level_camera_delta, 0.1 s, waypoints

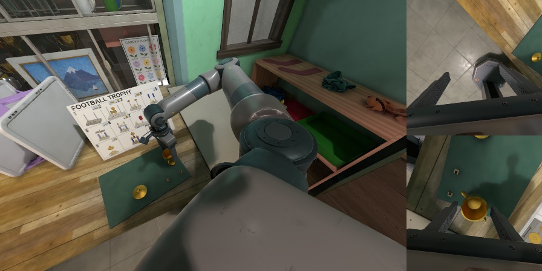R -177 601 387, 0 100 0, -75 0 67, 85. L -501 318 -174, 0 100 0, 23 0 97, 128. Base. Head -55 50. Camera 713, 0 76 65, 100 0 0

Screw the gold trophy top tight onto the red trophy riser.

R500521500500501500500 L500500501501501500500 B500500500 E505500
